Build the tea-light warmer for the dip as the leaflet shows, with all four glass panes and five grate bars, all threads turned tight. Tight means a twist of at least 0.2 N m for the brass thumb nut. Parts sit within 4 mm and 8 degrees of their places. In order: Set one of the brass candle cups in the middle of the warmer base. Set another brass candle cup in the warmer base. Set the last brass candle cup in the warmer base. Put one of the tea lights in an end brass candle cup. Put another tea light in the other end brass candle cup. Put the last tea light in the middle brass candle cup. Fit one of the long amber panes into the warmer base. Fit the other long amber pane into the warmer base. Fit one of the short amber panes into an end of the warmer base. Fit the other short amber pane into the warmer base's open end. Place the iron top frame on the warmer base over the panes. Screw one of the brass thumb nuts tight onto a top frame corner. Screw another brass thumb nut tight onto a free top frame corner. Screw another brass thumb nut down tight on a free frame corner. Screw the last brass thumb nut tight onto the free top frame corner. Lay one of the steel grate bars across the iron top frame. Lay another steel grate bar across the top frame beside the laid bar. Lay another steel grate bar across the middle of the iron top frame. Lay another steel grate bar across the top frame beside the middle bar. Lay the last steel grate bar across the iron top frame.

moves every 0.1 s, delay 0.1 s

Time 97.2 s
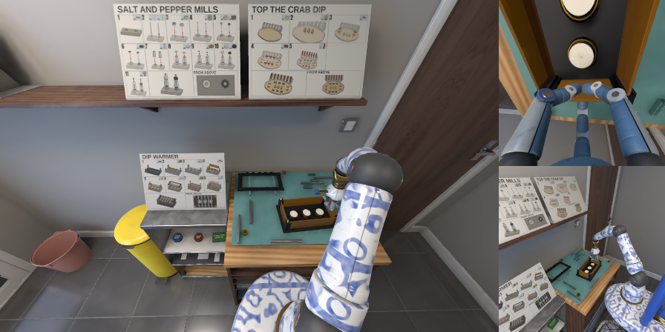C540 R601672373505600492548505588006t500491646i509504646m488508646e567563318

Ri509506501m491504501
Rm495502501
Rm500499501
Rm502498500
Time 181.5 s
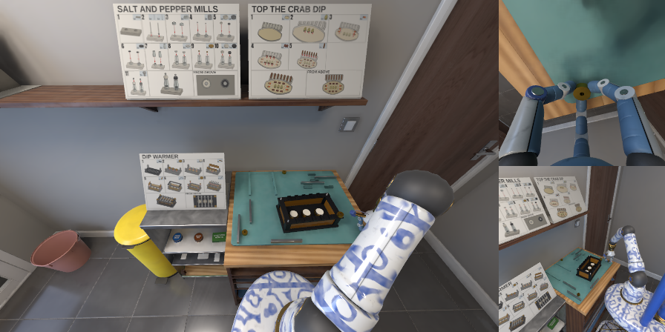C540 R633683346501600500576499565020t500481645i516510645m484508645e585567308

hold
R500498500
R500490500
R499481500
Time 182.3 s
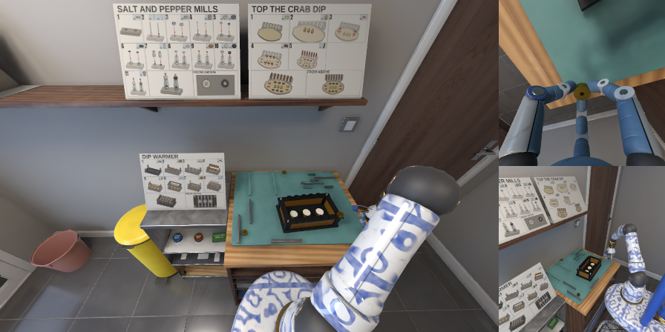C540 R631672346502600500575499566020t500481646i516509646m485509645e581560304

R473469501499490501500
R466473501499488501500
R459481502499485500500
R454487503499483500500
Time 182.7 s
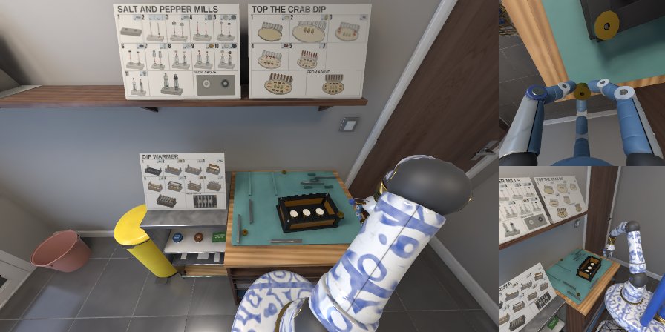C540 R621659347502600500566499575020t500481646i516509646m485509645e572551299

R451493503499482501500
R450497503500482501500
R450499502500482501500
R449499502499482501500
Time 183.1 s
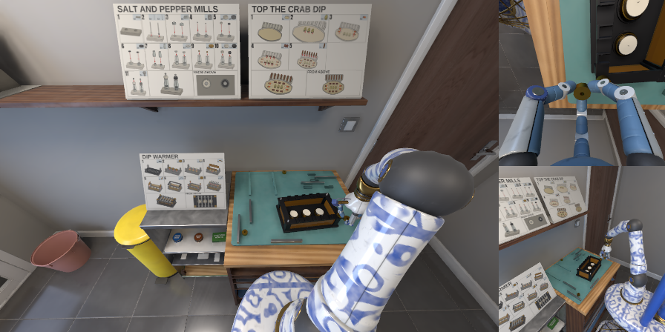C540 R601656348502600500544499590020t500481646i516509646m485509645e562545295

R450499503499482501500i489492495
R450499503499482501500
R450499502500482501500
R449499502500481500500
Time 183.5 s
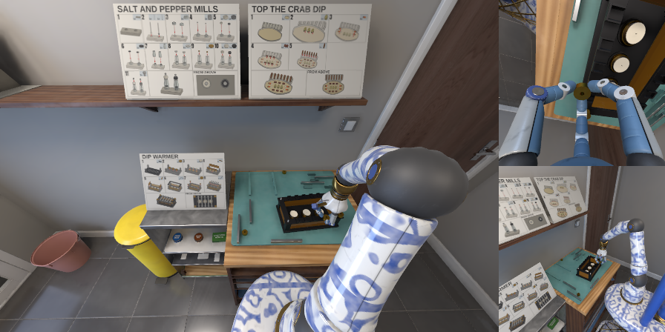C540 R579656349502600500519500598020t500481646i517509646m485509645e554542292

R450499502499482500500
R450500502499482501500
R452500503500482501500
R456502502500484501500
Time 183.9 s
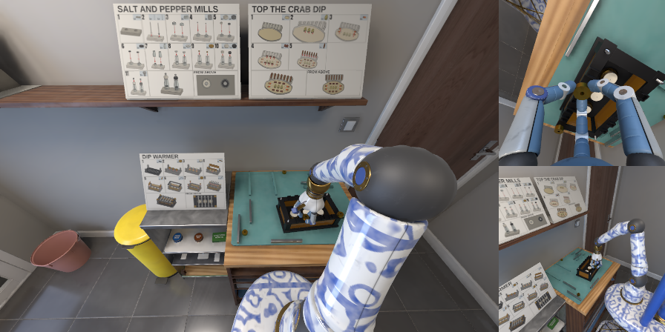C540 R556656351502600500489501599020t500481646i517509646m485509645e546540290

R467506502500488501500
R481509501500493501500
R491507500
hold
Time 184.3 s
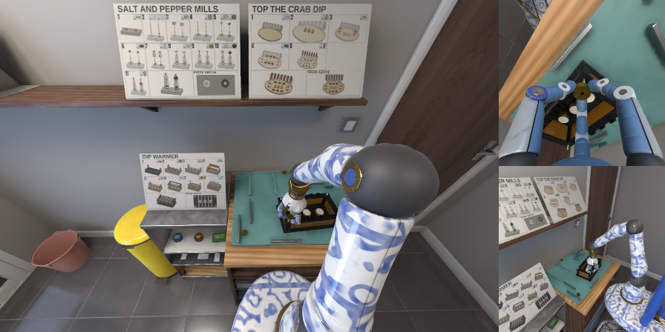C540 R544658352502600500474500597020t500481646i517509646m485509645e544540292

R500500500
hold
hold
hold
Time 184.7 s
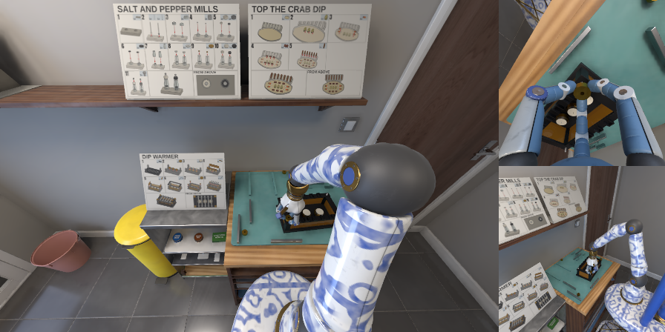C540 R543659351501600500474500597020t500481646i517509646m485509645e544540292

R502504501
R503507502i488492493m509496496
R502509502
R501508501
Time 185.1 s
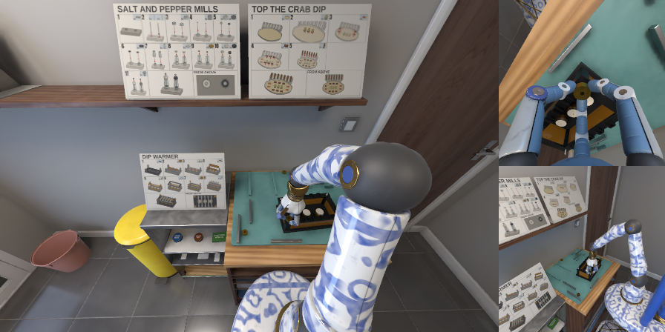C540 R544661352501600500474500597020t500481646i517509646m485509645e545541294

R500506500
hold
hold
R499500490t500504498i494496497m504498498
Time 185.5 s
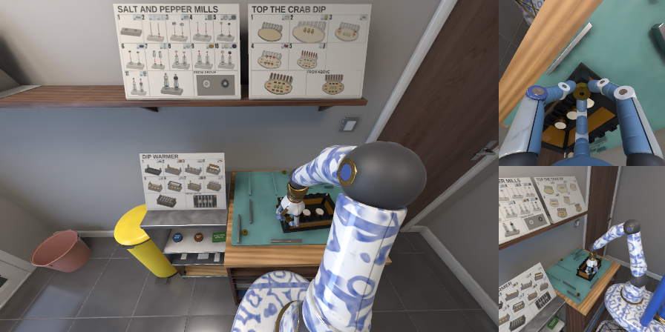C540 R544663352501600500474500597020t500481646i516509646m485509645e545542295

R498500481499500501500t500499500i499500500m501500500
R495500477i501499500m500499500
R493500480t500495501i502499500m504496498
R488500487t500496500i503501500m505497497
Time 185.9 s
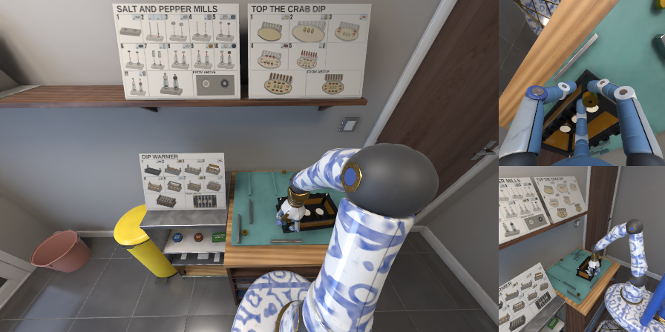C540 R543662346500600500474500597026t500481646i516509646m476512648e544540292

R486500493t500496500i504501500m505500497
R485500499t500494501i506503500m500505499
R485500504t500495501i505504501m499506500
R487500510t500496501i504503501m498508501
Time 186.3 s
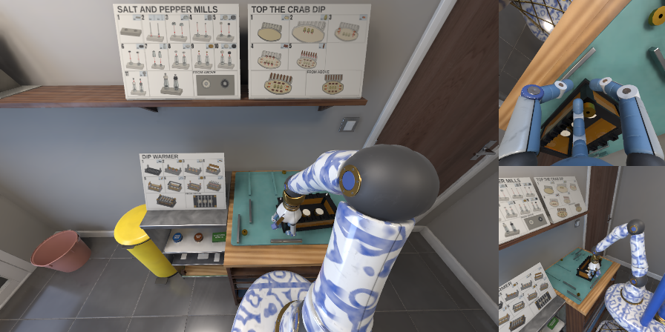C540 R538663343501600499475501597033t500475646i521511646m476505645e542539290

R491500514m499512501
R497501517i501501500m498517503
R503502518m495521505
R509502515m489522507
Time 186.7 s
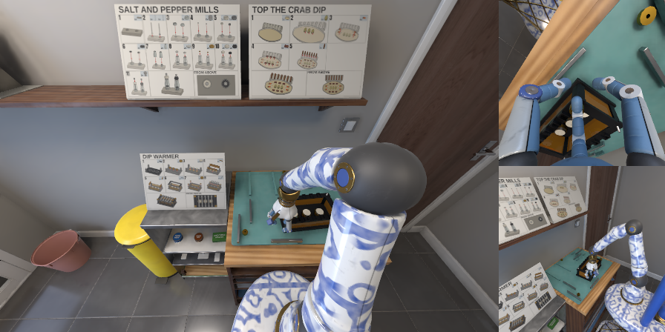C540 R535662348501600500475501597030t500473647i524514647m485503640e542540293

R514503509500499501500m485520507
R515501501m489512504
R513499496m498498501
R510499491m502490499
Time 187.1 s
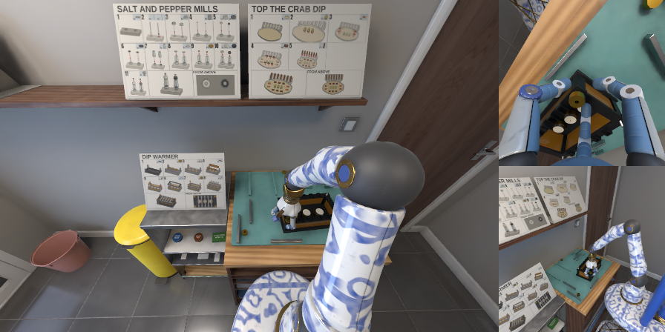C540 R540663350500600500474500597046t500473647i524514646m472526648e544541295

R507500488m504489498
R502500487
R496500487m504495499
R491500489m505496499
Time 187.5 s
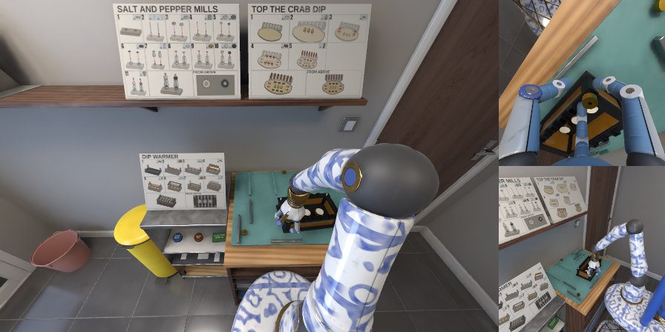C540 R542663346500600500474500597043t500472647i524514646m471517647e544540291

R487499493m507496499
R485500498m510497498
R484500504m510499498
R487500510m509501498
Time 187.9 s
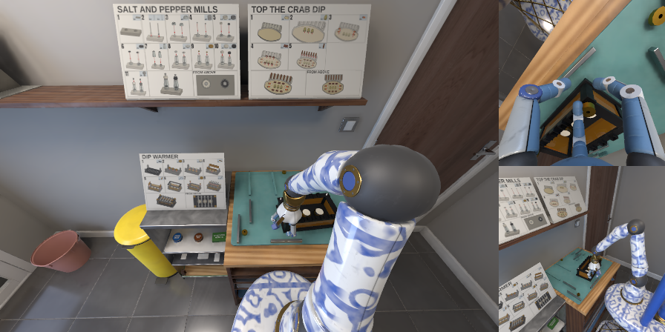C540 R538663343500600500474500597041t500472647i524514646m470507647e542539290

R490500514m510506499
R496501517m506512501
R503502517m500515503e508506512
R509502514m494515505
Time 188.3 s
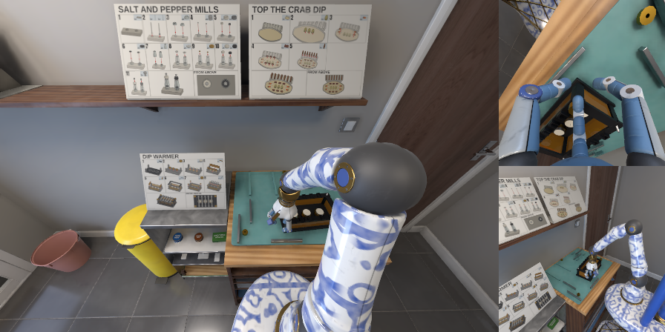C540 R535662348501600500474500597029t500473647i524514646m487503641e542540293

R513502508m490515506
R515501502m487512506
R514500496m490509503
R511500491m492501501
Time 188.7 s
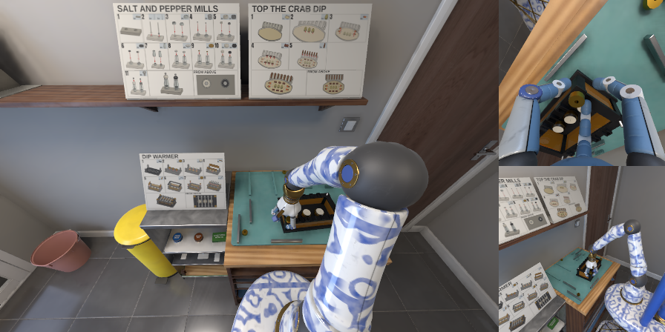C540 R540663350500600500474500596041t500473647i524514646m478521647e545541295

R507500488m498494500
R501499487m500491499
R496499487m504493498
R491500489m506493498
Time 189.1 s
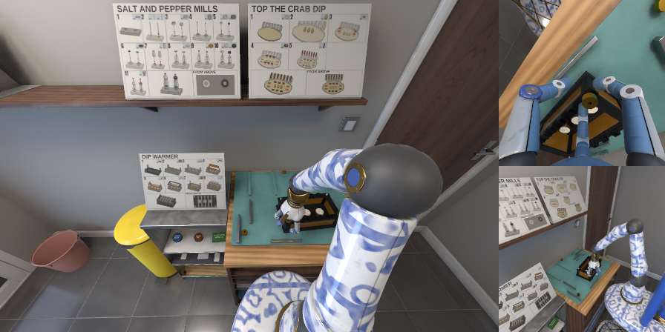C540 R542662346500600500474500597044t500473647i524514646m470518648e545540291

R487500493m508494497
R485500499m510495497
R485500504m510497497
R487500510m511502498
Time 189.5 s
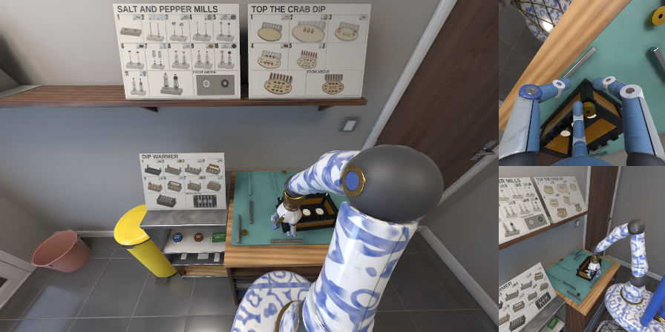C540 R537662344500600500475500597040t500472647i524514646m471505645e543539290

R490500514m511507500
R496501517m506513502
R503502517m499515504
R510502513m493514505
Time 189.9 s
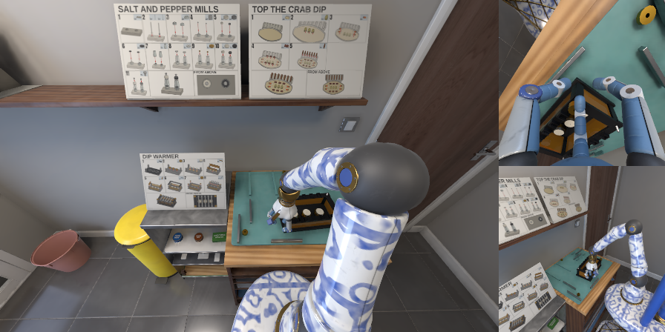C540 R536662349501600500474500597030t500473647i524514646m488509642e543541294

R513501508m489511505
R514501502m489508504
R514500496m491503502
R511500491m493500501
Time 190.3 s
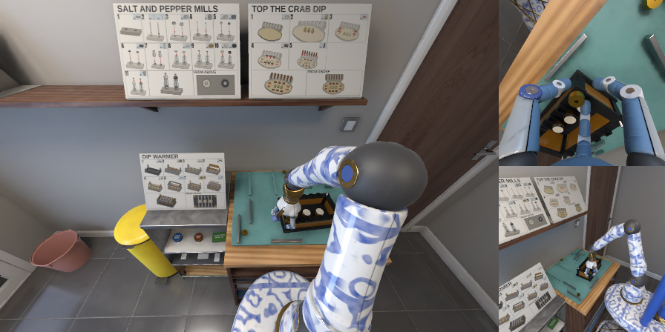C540 R540663351500600500474500596041t500473647i524514646m478521647e545541295

R507500488m497496500
R501500487m502496499
R496500487m504494499
R491500489m505493498
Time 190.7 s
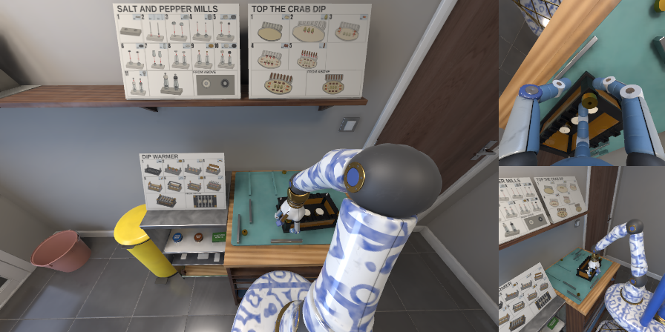C540 R542663346500600500474500597044t500473647i524514646m470520648e545540291

R487500492m508492498
R485500498m511494497
R485499504m511497497
R487500510m511501498
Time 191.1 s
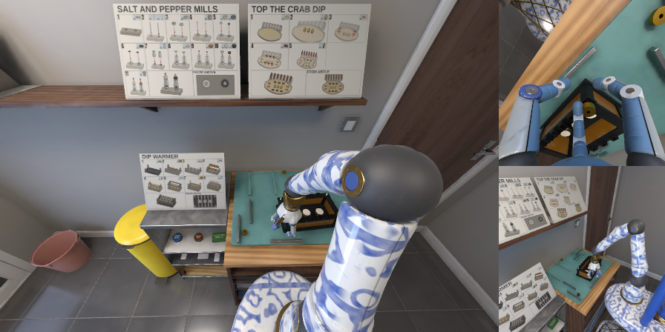C540 R538663343500600500474500597041t500472647i524514646m470507647e543539290

R490500514m511507499
R496501517m507512501
R503501517m500515503
R509502513m493513505
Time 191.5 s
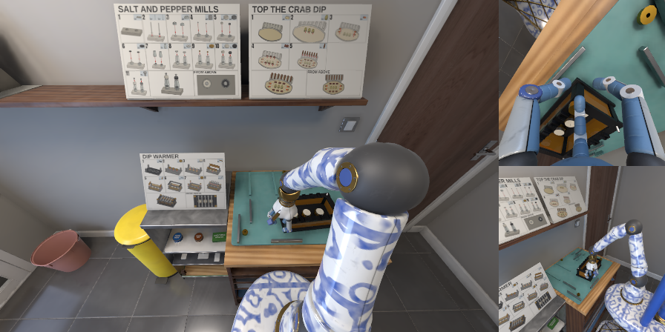C540 R536662348501600500474500597030t500472647i524514646m487506642e543540293

R513502508m489511505
R514501502m487509505
R514500497m490506503
R511500491m493503502
